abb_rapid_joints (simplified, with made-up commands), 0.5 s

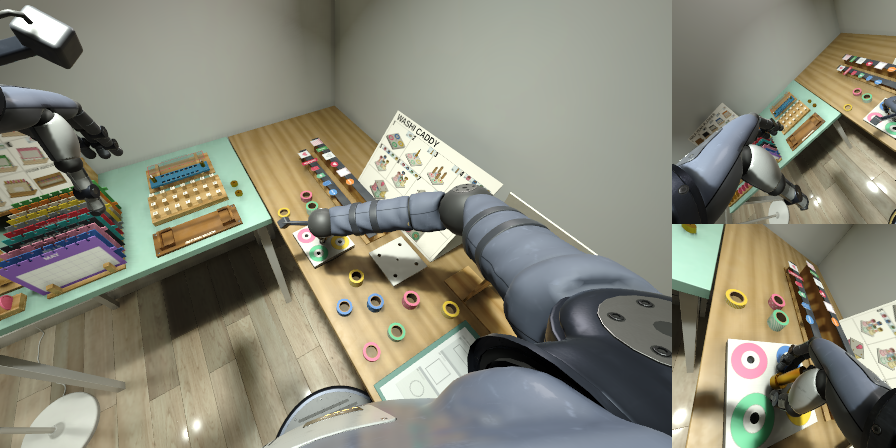R joints 60 27 -97 78 26 -65 97, 596 -155 39, -1 -1 -100, 93 -38 -1, 30, tips 15 24 124, 24 69 125, 6 69 125, -10 40 66, -21 39 59. L joints 104 50 -72 122 77 -97 69, 474 173 496, 0 0 -100, -100 0 0, 96, tips 15 12 123, 21 -106 124, 4 -106 125, -13 -107 122, -28 -104 102. Torso joints 844. Base. Head -20 52. Camera 121 -26 728, 58 -21 -79, -34 -94 0
T_ROB_R: MoveAbsJ [59.8,26.6,-96.6,77.6,25.6,-65.3,97.3], v10, fine, tool0;
T_ROB_R: g_MoveTo 30.2;
T_ROB_R: Set_thumb [15.2,24.1,124.2];
T_ROB_R: Set_index [24.0,69.2,125.3];
T_ROB_R: Set_middle [5.8,69.5,125.4];
T_ROB_R: Set_ring [-9.8,40.0,66.1];
T_ROB_R: Set_little [-21.4,39.2,59.3];
T_ROB_L: MoveAbsJ [103.5,50.5,-71.8,122.2,77.4,-97.5,68.6], v10, fine, tool0;
T_ROB_L: g_MoveTo 96.0;
T_ROB_L: Set_thumb [15.1,12.0,123.1];
T_ROB_L: Set_index [21.1,-105.7,124.2];
T_ROB_L: Set_middle [4.0,-106.2,125.3];
T_ROB_L: Set_ring [-12.5,-106.9,121.5];
T_ROB_L: Set_little [-28.1,-104.4,102.2];
Set_torso [844.1];
Set_base [0.0,0.0,0.0];
Set_head [-20.0,52.1];

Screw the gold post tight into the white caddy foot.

T_ROB_R: MoveAbsJ [71.1,33.4,-114.1,76.4,45.9,-22.2,49.5], v150, fine, tool0;
T_ROB_R: g_MoveTo 26.9;
T_ROB_R: Set_thumb [15.2,28.5,123.7];
T_ROB_R: Set_index [23.5,67.8,125.2];
T_ROB_R: Set_middle [5.8,68.0,124.9];
T_ROB_R: Set_ring [-9.9,40.0,66.2];
T_ROB_R: Set_little [-21.1,39.1,58.9];
T_ROB_L: MoveAbsJ [103.6,50.5,-71.8,122.2,77.4,-97.5,68.5], v10, fine, tool0;
Set_head [-19.9,52.0];
